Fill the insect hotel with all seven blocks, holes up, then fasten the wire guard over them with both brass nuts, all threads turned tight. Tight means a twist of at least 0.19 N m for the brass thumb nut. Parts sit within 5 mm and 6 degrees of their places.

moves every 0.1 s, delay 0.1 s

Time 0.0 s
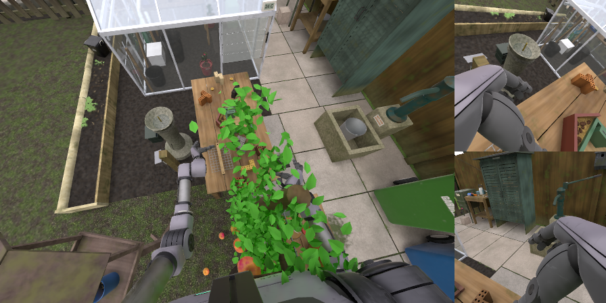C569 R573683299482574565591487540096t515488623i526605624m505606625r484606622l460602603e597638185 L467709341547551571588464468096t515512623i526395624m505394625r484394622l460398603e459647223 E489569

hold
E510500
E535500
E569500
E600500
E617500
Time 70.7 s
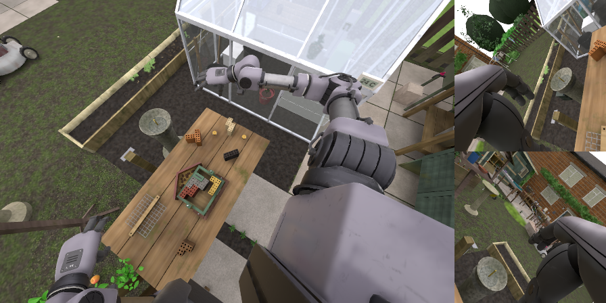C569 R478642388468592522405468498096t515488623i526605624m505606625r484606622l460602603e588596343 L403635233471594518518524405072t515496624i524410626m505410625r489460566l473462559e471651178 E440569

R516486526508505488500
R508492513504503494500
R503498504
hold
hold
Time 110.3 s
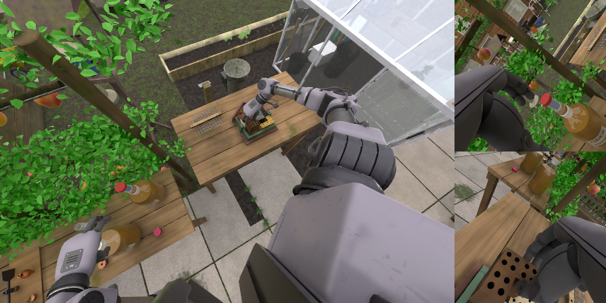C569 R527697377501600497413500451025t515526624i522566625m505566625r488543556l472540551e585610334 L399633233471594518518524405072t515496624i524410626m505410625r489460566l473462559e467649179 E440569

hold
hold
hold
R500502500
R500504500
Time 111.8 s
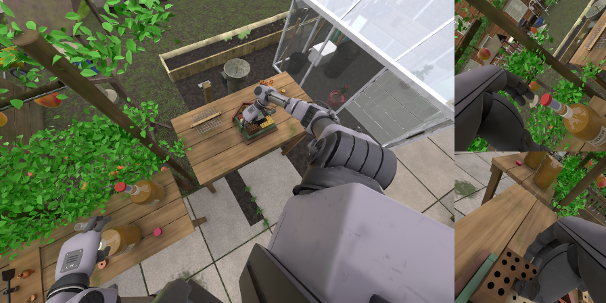C569 R527708377501600497413500451025t515526624i522566625m505566625r488543556l472540551e577620331 L399633233471594518518524405072t515496624i524410626m505410625r489460566l473462559e467649179 E440569

hold
R500507501
R500514501
R499515500
R500511500
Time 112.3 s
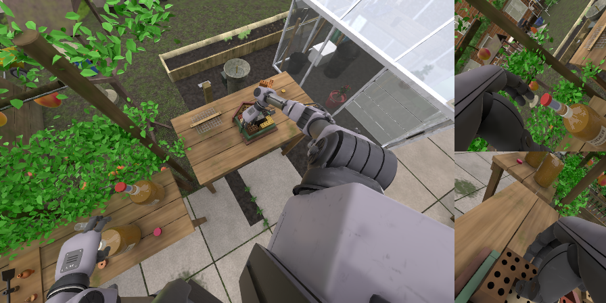C569 R527713378501600497413500451025t515526624i522566625m505566625r488543556l472540551e572623330 L399633233471594518518524405072t515496624i524410626m505410625r489460566l473462559e467649179 E440569

hold
hold
hold
R500500500t502521494i499489497m500490496
Rt500507498i500496499m500496499
Rt500499500i500501500m500501500
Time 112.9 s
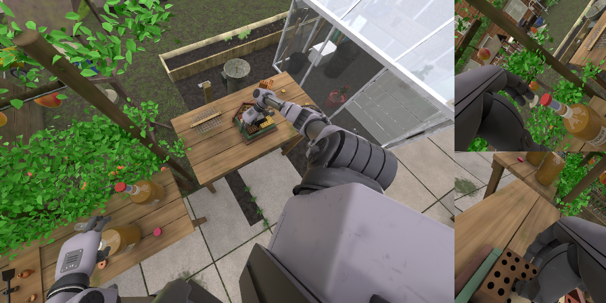C569 R527714377501600497413500451026t515525624i522566625m505566625r488543556l472540551e571624330 L399633233471594518518524405072t515496624i524410626m505410625r489460566l473462559e467649179 E440569

hold
Ri500501500m500501500
Rt500500499i500501500m500501500
Rt500498500i500503500m500503500
Rt500494500i501506500m500506500r500499503l500499502
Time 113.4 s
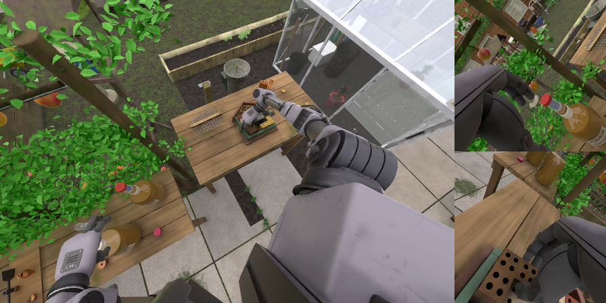C569 R527714377501600497413500451031t515523624i522569625m505569626r488543556l472540551e571624330 L399633233471594518518524405072t515496624i524410626m505410625r489460566l473462559e467649179 E440569

Rt500496500i500505500r500498506l500499504
Rt500498500r500497507l500499504
Rr500499506l500499505
Rr500500504l500499504
Rl500499504
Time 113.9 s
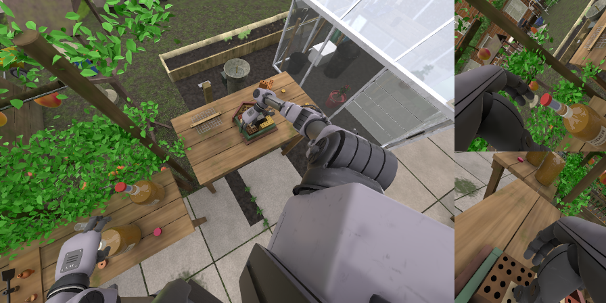C569 R527714378501600497413500451040t515519624i523574626m505574626r489540564l473538557e571624330 L399633233471594518518524405072t515496624i524410626m505410625r489460566l473462559e467649179 E440569

hold
Rr500500501
R500499500
R500490500
R500481500501500501500
R501477500502500501500
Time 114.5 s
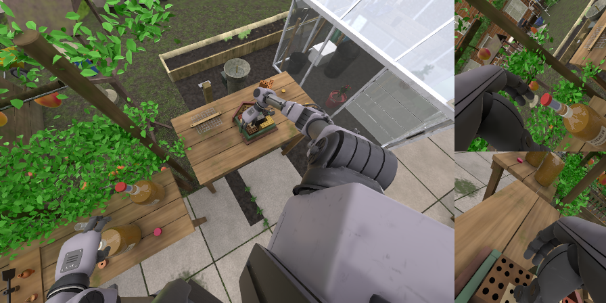C569 R527710378501600498413500451040t515519624i523574626m505574626r489540566l473538559e575622330 L399633233471594518518524405072t515496624i524410626m505410625r489460566l473462559e467649179 E440569

R500478500502500501500
R499486499
hold
R500500499
hold
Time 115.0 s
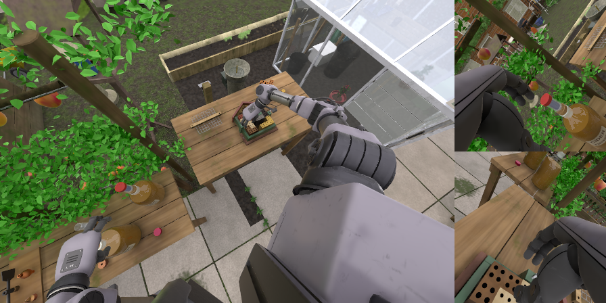C569 R527704377500600500413500451040t515519624i523574626m505574626r489540566l473538559e581617331 L399633233471594518518524405072t515496624i524410626m505410625r489460566l473462559e467649179 E440569

hold
Rt515508501i501510500m500505501r500499501
Rt540526493i503532496m500526503r500500518l500499506
Rt551547478i505553485m500550497r499523546l499507528
Rt535560461i506551476m500563482r494574547l492543544
Rt500561457i503530482m500552473r491600512l484579522
